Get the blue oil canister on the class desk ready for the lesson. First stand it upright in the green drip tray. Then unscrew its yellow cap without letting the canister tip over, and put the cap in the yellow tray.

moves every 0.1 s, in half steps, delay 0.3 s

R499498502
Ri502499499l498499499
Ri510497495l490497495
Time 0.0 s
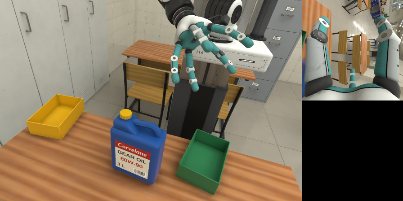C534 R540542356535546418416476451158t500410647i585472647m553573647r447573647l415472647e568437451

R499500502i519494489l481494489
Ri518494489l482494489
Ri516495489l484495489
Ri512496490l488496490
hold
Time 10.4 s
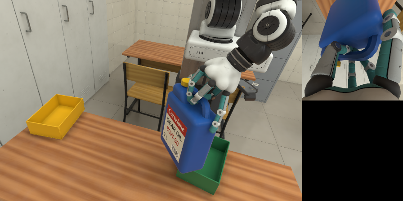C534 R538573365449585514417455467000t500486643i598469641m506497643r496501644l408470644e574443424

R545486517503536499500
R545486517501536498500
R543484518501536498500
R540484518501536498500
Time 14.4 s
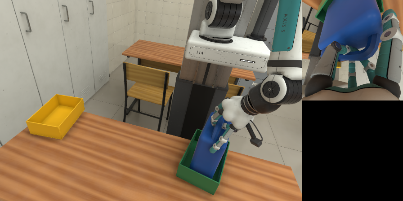C534 R567603376476584548419455538000t500487643i597469641m507497643r496501644l405472642e579461397

Ri499500500l502498501
Rt500499500m499499499r501498498l503498501
R499494497t500495500m501502499r499501498l505498502
R500490496t500496501i504499497m500503499r500501498l502497500
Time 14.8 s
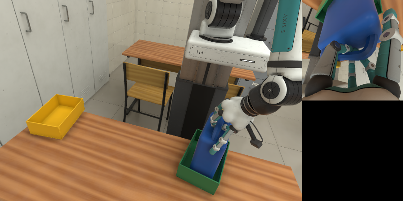C534 R566602375476584548419455538004t500485643i599469641m507498644r494503646l404472642e579462397

R503486495t500494500m502507499r498504498
R505482494t500489502i509497494m506516501r494511499l494495495
R506478492t500483502i509497494m510522501r489517499l486495491
R507474490t500483502i508497493m510524500r488519499l485496490
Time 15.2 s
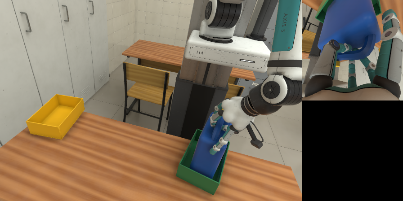C534 R566602374476585548419456538008t500481644i598469640m508501644r493505645l405470642e579461397

R508462488t500493501i506497494m507516501r492512501l489498492
R510448485t500501501i505498496m502504502r498504503l495499495
R508438488t500505500m499497502r501499503l497499497
R506434492t500504500
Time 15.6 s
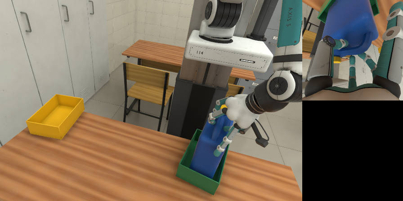C534 R567598372476585547419456539042t500465646i608466634m516521644r485520644l393464634e579460399

R504442497t500503500
R502458501t500503500r501499500
R501478503t500503500l496499496
hold
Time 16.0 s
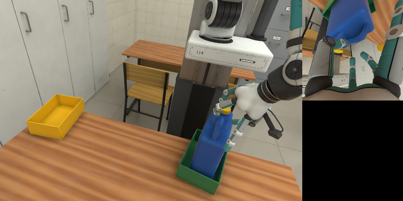C534 R569586369476585547419456539047t500467647i613464629m518525647r482525647l391464632e580454405

R499498502
Rt500501500
hold
Rt500492503i496501503m505506503r495507503l500501500
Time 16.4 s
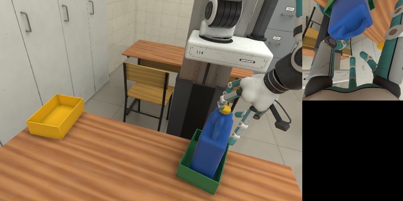C534 R570580368476585547419456539043t500470647i613464629m517524646r483524647l390464632e580452408

Rt500472506i488504510m516522506r483523506l509503507
Rt500451503i479507514m528539503r472539503l519506512
Rt500451498i477507514m530542497r470542497l521507512
Rt500467495m522530494r478530494
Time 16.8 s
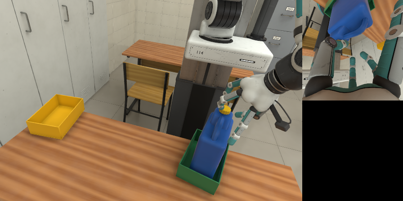C534 R570580368476585547419456539050t500467648i610464631m519527648r481527648l391465633e580452408

Rt500482495i491503504m512516495
Rl503501501
hold
Rt500500499
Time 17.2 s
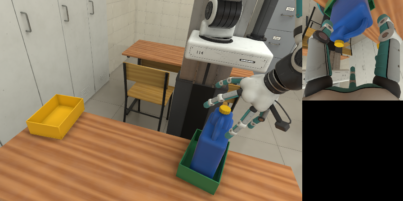C534 R570580368476585547419456539149t500417649i589471645m548567649r452567649l412471646e580452408

Rt500503500i498501500m499499500r501499500l502500500
R499498506497504501500t500507500i495502500m497496500r503496500l505501500
R501498512495508502500t500509500i492503500m495493500r505493500l508502500
R503498515490510502500t500511500i490503500m494492500r506492500l510503500
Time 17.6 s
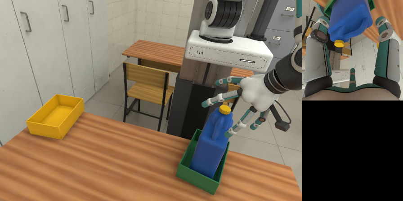C534 R570580368476585547419456539158t500410646i585472646m553573647r447573647l414472646e580452408

R504498518488512501500t500509500i490503500m494491500r506492500l510504500
R503496520487516502500t500507500i490503500m494491500r506492500l510504500
R504498522486518502500t500505500i490503500m494492500r506492500l510504500
R505500525484522501500t500505500i489503500m494492500r506492500l511503500
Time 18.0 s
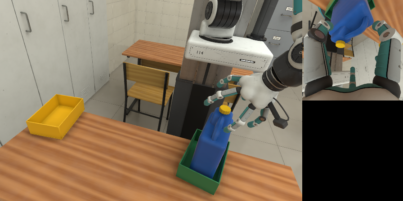C534 R571580370478587544422457545143t500421647i576476647m547565647r453564647l424475647e579451410

R506500528484524501500t500506500i489503500m494492500r506492500l511503500
R508500529482524500500t500507500i489504500m494492500r506492500l511503500
R508502529482524500500t500508500i489504500m494491500r506492500l511504500
R506502528482526500500t500508500i489504500m493491500r506491500l511504500
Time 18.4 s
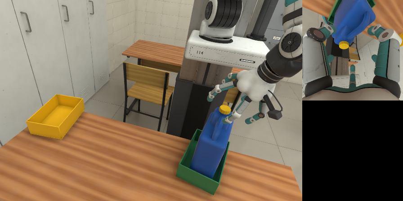C534 R572580374483591538430462561122t500429647i563479647m540555647r460555647l436479647e579447417

R506504528485526499500t500508500i489504500m493491500r506491500l511504500
R507504526485524499500t500508500i489504500m493491500r507491500l511504500
R506504523488522498500t500508500i488504500m493491500r507491500l512504500
R504506522488520498500t500509500i488503500m493490500r507490500l512504500
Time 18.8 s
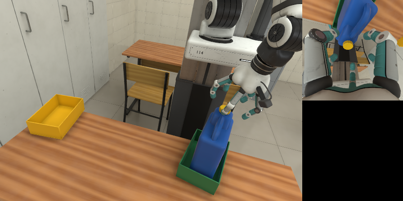C534 R574581380489595528443470577100t500438647i551484647m533545647r467545647l449484647e578443425

R505508521488520498500t500510500i495501500m493491500r507490500l505501500
R504508518490518497500t500511500i495501500m496495500r504495500l505501500
R502508514492516498500t500512500m497496500r503496500
R501508512492514498500t500506500i498501500m499498499r502498499
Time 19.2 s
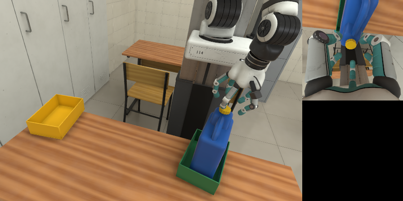C534 R576583383493597521455478586079t500447647i539488647m526536647r474536647l461488647e577441432

R500508509493512496500t500509497i486505495m491488495r509487495l514505495
R498508508495510497500t500502500i499500500m500499500r501499500l501500500
R499508506496510498500t500502500i499500500m499499500r501499500l501501500
R498506504496508498500t500501501i506498502m504505502r496505502l494498502
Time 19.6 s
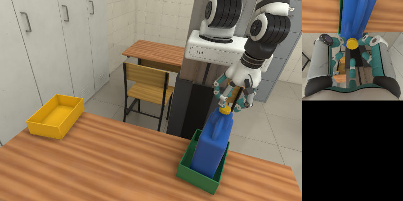C534 R577585386497599515467485593059t500460647i535489647m521529647r479530647l465489647e577440435

R498504504496504498500
R499500502498502499500
hold
hold
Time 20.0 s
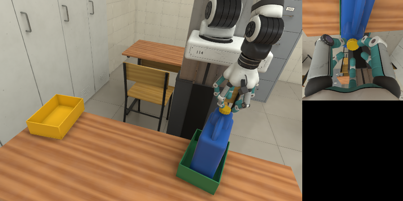C534 R577587387500599512473488595054t500463646i532489646m520527646r480527646l468490646e576440436

hold
R496500503
R496502503t500501500i499501500m499499500r501498500l502500500
R496510503l501500500
R496518503t500508498i489504496m493490496r507490496l511504496
R496522503t500501500i499500500m499499500r501499500l501501500
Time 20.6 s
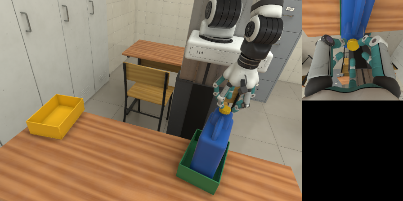C534 R577587387500599512473489596055t500464646i534489646m521529647r479529647l466489647e576440436

R497524501t500502499i497501499m498497499r502497499l503501499
R497520501t500509497i488504495m493490495r508490495l512504495
R497516501t500500501i502499501m501502501r499502501l498499501
Rr497504502
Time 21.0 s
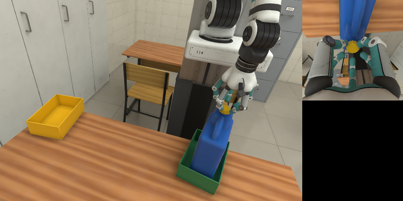C534 R577590387500599512473489596043t500469645i528491645m517523645r483523645l472491645e576441432

R499504502t500494502i507498503m504506503r495507503l493497503
Rt500497501i503499502l496499502
Rt500501500i500500501m500499500r501499500l500500501
Rt500505500i495501500m497496500r503496500l504502500
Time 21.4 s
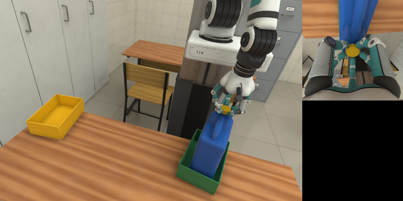C534 R576594387500599512473489596043t500470646i528491645m517524645r483523646l472491645e576442428

Ri494502500l506502500
Rt500505500i494502500m497496500r503496500l506502500
Rt500505500i495502500m497496500r503496500l505502500
Rt500505500i499500500m497496500r503496500l506502500
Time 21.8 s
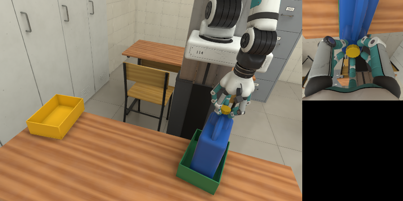C534 R577594387500599512473489596046t500469647i530490647m518526647r482525647l470490647e576442428

Rt500499500m500499500r502498500l506502500
Rt500507497i488504495m494491495r507491495l510503495
Rt500520489i471510483m483476483r517477483l527508483
Rt500526485i465511476m479471477r520472477l532511476
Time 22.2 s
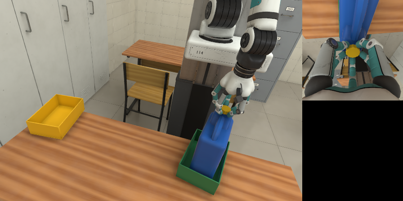C534 R577594387500599512473489596038t500473647i526492648m516522648r484521648l476492648e576442428

R496498503498494499500i466511477m480473478
R496498503500462496500t500526484i463512473m478470474r522471475l535511474
R497498501500428491500t500529481i460512469m476467470r524468470l538512469
R499498502501406489500t500531479i457511465m477463467r528467466l540516465
R498496504501400489500i457506466m481461467r532470466l538521465
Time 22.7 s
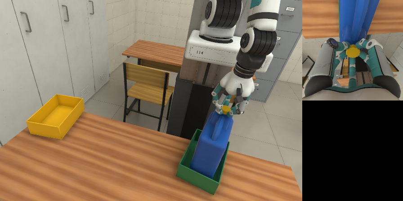C534 R577594387500599511473489596034t500475646i524493647m515521646r485520646l478493646e576442428

R500496504499430493500i457502467m485460468r536472466l537525464
R500496504500470496500i457500467m486459468r537473466l537526464
hold
hold
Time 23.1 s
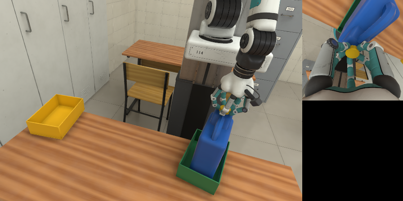C534 R576594387500599511422493562033t500476645i523500645m507524645r479514646l479487646e576442427

R499496502501456494500
R497496501501412489500i455504466m481461468r533471466
R497496501501394485500
R498496499501394485500
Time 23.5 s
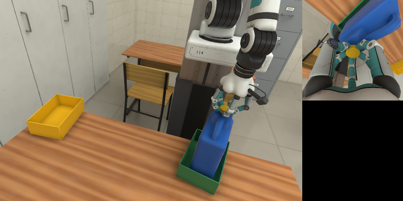C534 R577594387499599511414494551033t500476645i524496646m512522645r483517646l478491646e576442428

R500496500503392486500
R500496500504392484500i455505465m480463469r532472467l538523463
R500496500506392485500
R500496500506394485500m478465470r530473469l537522464
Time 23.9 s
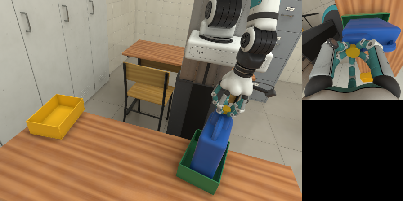C534 R576594387498599510400499494032t500475646i525494646m514520645r484518646l478491646e576442429

R500496500506394485500m475467471r526473471l536519466
R499496502505392487500t500533477i453512463m470469470r521472473l535514468
R499496502504392488500i456519462m464474470r514467475l536501471
R501494503504392488500t500531479i460525464m458478470r507464476l534488476
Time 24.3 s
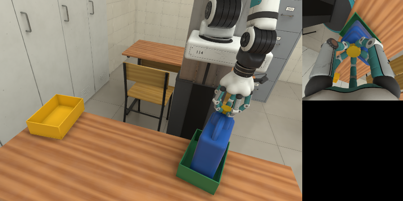C534 R576594387499600509442507418033t500474647i526488647m522516644r492519644l480496645e576442429

R500494504504392488500t501530479i461527464m456479470r505462476l534484477
R500494504504392488500t501531479i461529463m455480469r504462476l535482476
R499494506504392488500t501531479i461530462r505461476l536481475
R496494507504392488500t501531479i460530461m457477467r506461475l538481474
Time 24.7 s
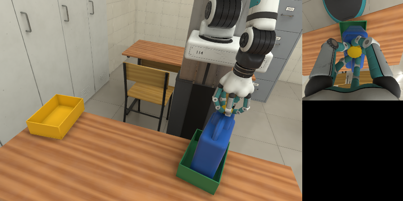C534 R576594386500600510518510402036t500476645i521480646m529510644r502524641l483509641e576442428

R495496504504394488500t501532478m459476466l541483472
R497496501506394489500t501532477i461527461m463475467r515463472l544487469
R499496497506392489500t501533477i462524462m468473468r521466471l546493467
R498498495505392487500t501533477i462520463m474471469r527469471l546503466
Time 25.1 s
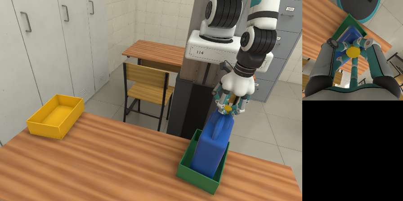C534 R577594387500600509583505445033t500475646i522486647m520516645r491521644l477500644e576442429

R497496496505392487500t501532478i461503467m487464471r536477472l529528474
R496494498504392488500i468491478m495462474r544482472l525537474
R498494499502392488500i472484484m499461475r548485472l523536476
R501494503502394488500i471482483m499460474r550485471l523536475
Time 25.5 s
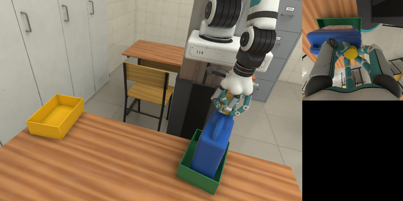C534 R577594388499600510599500510036t500476645i518509641m498524643r472509643l490475640e576442429

R502496505502396488500t500526483i471486483m494463473r545482471l524531476
R503496508503428490500t500512494i486495494m496483491r523488490l512511493
R501496507501470494500t500499500i499500499m499500499r499498499l501500500
R499498506502494496500i500500499m499500499r499499499l500499500
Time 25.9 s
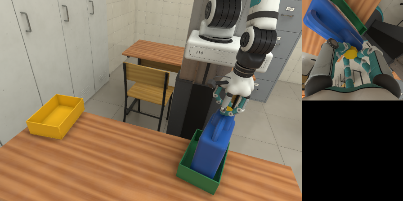C534 R576594386499599510555492583037t500478644i514514638m496526643r470508644l490477641e576442429

Rm499500499l500500499
Rt500500499i501500500m500500499r501500499l500501499
R500498504t500499499i503499500m501501499r500502499l499501499
Rt500497499i505498501m503503499r499504499l497501500
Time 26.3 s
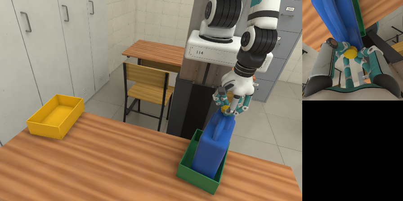C534 R576593386499599511525490596041t500475645i514514637m496527643r468509644l488475642e576442429

Rt500499500
Rt500501500i503499501m502502500
R498500504500502500500i501500500r500500501
R498500504500536504500
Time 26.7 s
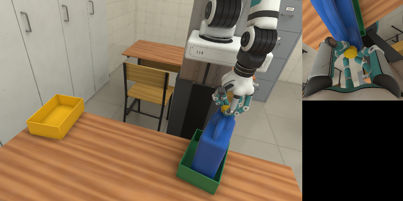C534 R576593387500599511525489596044t500473644i517513637m496528642r467510643l486474641e576442429

R498498504500578509500l499502501
R499498502499600511500t500501500r500499500
R499498502499606511500
R499498502500608513500t500499500i501498501m502500501r502501500l499502500
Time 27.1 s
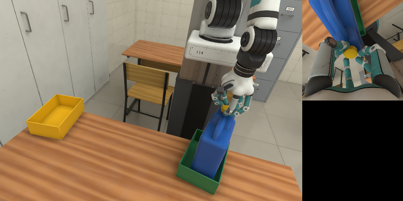C534 R576593387500599511535489593046t500473645i519513638m498530642r466512644l484475641e576442429

R499498502500608513500i503494503m504500502r504504501l496503501
R497500501499606511500m504500501
R497500501499606511500i503496502m505499501
R497500501500608513500i502497502
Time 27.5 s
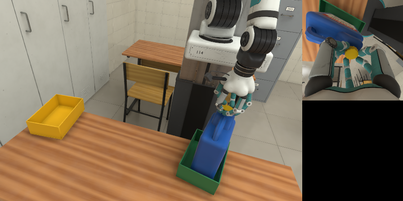C534 R577593387500599511590495543045t500474645i520512638m499531643r467512644l484476642e576442429

R498500499500608513500m501497500
R498500499499608511500m499496499
R496500498499608511500i498501500m498496499
R496500500500608513500i496502499m497496498
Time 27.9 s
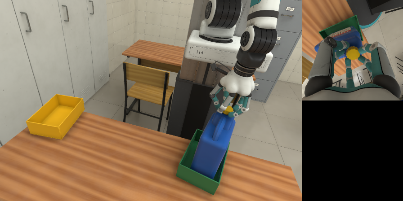C534 R577593387500599511594504467046t500473645i524506641m506532645r470515645l480479643e576442429

R496500500500608513500i494502498m496495498
R496500500500608513500i492502497m495495498
R496500500498606512500i491503497m495495498
R496502500499606511500i490503496m496496498
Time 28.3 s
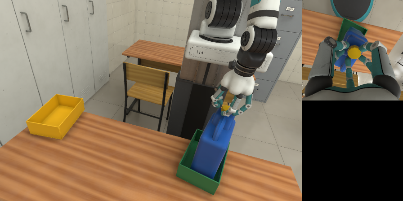C534 R577593387500599511542510410046t500473645i528505643m508532646r470515645l480479643e576442429

R495502502501608512500i489503495
R495500502501608512500i488502495
R496500503500608513500i488502495m499500500
R495500504500604513500t500501500i489502495m501502501
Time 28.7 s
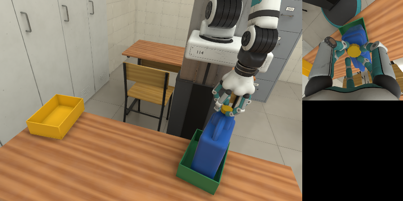C534 R577593387500599511466510407043t500473645i528506643m503528644r471515645l480479643e576442429

R495500504500572509500i489501495m502503501
R497500505501530503500
R497500505500506500500t500502500
Rt500498502i495492501m507497502r506505502l495507503
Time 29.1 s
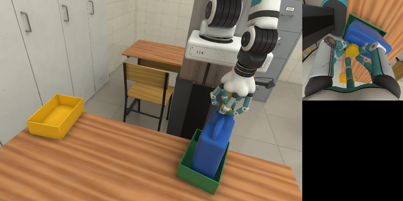C534 R577593386500599511409504459043t500471645i524508642m502527643r471515645l480479643e576442429

Rt500497501i502484505m511490502r514507502l494513504
Ri503484505r513505502l491511503
Rm504492501r509501500
Ri499492501m500495500r505497500
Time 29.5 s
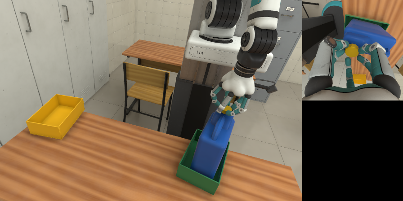C534 R577593386500599511404503471045t500471646i522508641m504530644r471515645l480479643e576442429

Rm498496500r504496500
Rm499498500r503496500
Rm500501500r503496500
Rr503495500
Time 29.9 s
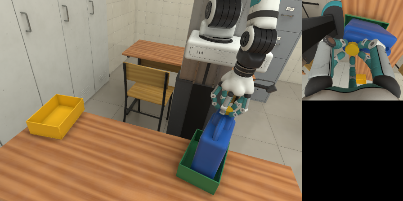C534 R576593386500599511404503472039t500467647i529496647m514519647r485521647l471490646e576442429

Rr503496500
Rt500504499i492498498m497495498r503496498l504501499
Rt500518492i474504487m486480486r514481485l522507489
Rt500529484i460509473m478468472r522470470l536512476
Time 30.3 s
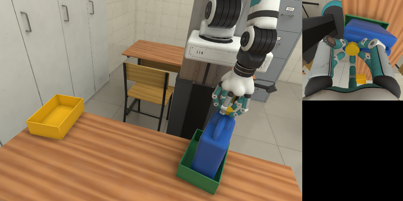C534 R576593386500599511404503472036t500467647i530495647m514519647r488517647l470490646e576442429

Rt500534479i455510465m476465465r525466462l537512471
R500498504500496500500m477466466l534511474
R500496504502464496500i456508467m477466467r525467464l533510475
R500496504502422492500m478466467
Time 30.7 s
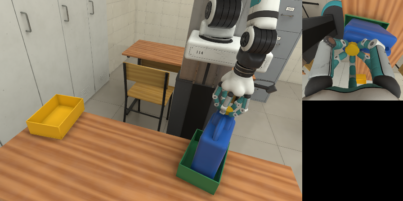C534 R576593386500599511404503472031t500469646i528496646m511517645r489515646l477493643e576442429

R499496506501398489500l533511475
R500496509502390488500
R500496509502388488500
R499496506503388486500
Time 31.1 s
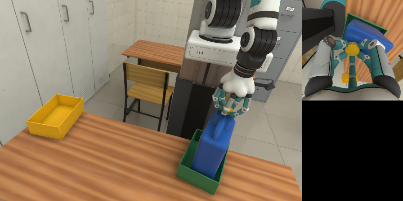C534 R576594386500599511415505448030t500470646i528497646m510517645r489514646l478492643e576442428

R499496506503390486500
R499494506503390486500i456507466m480466468r526469466l532513476
R499494506505390487500
R497494505505390487500i455507465r525470467l531513478
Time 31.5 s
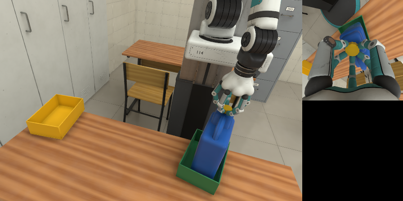C534 R577594386499599510478510403029t500469646i528497646m510517645r489513645l478492643e576442429

R498494504503390486500
R497494501503392486500i454507464l530511480
R497494501504392488500
R496494498504392488500i453508462m476466466r522469469l528510481
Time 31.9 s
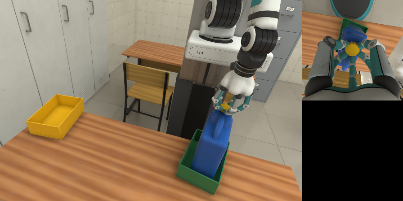C534 R577594387499599510554509417029t500469646i528496647m512516645r491513644l479493642e576442429

R498496499503392486500
R496494498503392486500
R497494496505392487500i452508461m475465464l528508482
R497494496505392487500
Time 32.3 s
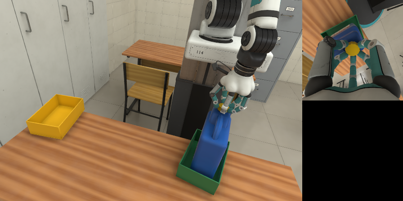C534 R577593387498599510598504481029t500469646i529495647m514516646r492514644l480494641e576441430

R497494496505392487500
R498494495504392488500m475464463r522467467l528507483
R498494495504394488500
R498496495503428490500t501530482i452507460m475464462r523467466l528506483
